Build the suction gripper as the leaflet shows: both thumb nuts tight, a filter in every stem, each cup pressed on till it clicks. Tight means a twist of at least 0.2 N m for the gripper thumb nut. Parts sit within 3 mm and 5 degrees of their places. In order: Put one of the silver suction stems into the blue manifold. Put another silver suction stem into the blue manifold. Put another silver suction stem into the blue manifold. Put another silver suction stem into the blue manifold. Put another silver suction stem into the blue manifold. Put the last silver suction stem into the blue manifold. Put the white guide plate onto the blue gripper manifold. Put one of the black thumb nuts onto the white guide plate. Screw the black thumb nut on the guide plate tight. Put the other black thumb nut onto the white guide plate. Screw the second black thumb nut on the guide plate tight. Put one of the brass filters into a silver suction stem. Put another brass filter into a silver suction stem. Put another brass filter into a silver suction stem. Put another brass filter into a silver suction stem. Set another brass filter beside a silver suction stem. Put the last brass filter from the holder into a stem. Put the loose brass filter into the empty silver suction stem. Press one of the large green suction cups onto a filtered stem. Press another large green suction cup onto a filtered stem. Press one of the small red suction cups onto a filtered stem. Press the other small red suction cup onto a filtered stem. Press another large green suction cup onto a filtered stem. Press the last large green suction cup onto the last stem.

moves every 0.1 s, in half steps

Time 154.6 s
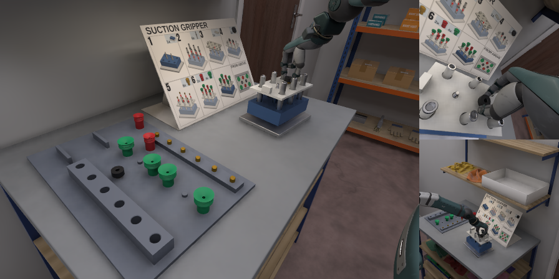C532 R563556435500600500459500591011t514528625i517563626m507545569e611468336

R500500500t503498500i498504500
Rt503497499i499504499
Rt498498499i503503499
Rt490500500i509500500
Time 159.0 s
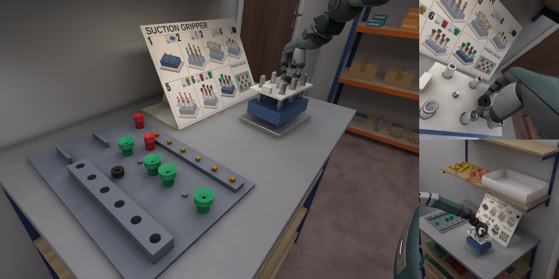C532 R563556435500600500459500591016t513525624i519567625m507545569e611468336

Rt486507500i513493500
Rt495509500i505491499
Rt506513499i497487497
Rt512516498i492484495
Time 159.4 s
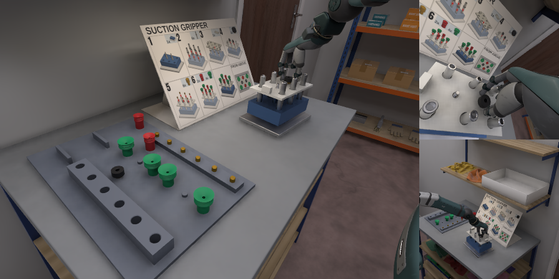C532 R563556435500600500459500591003t502534624i530558625m507545569e611468336

Rt514511499
hold
Rt514511498i493487495
Rt513512496i492487494
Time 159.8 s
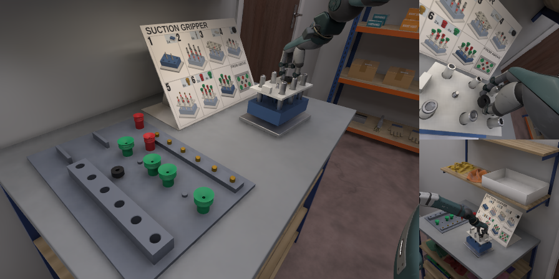C532 R563556435500600500459500591004t505533625i528558626m507545569e611468336

Rt514513495
Rt514515495i493486494
Rt513516494
Rt512518494i496484494
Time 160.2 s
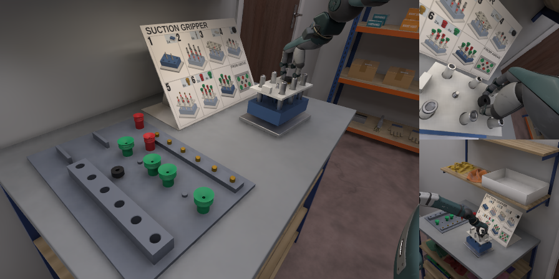C532 R563556435500600500459500591009t512529625i520562626m507545569e611468336

Ri498483494
Rt504500500i496501500
Rt503498500i498503500
Rt502496500i498505500
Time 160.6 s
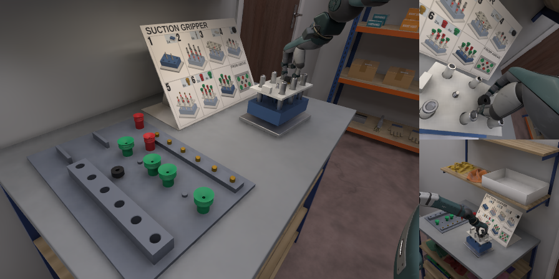C532 R563556435500600500459500591013t516527625i515564626m507545569e611468336

Rt499497499i502503499
Rt492499499i508501499
Rt485504500i513497500
Rt485507500i514494500
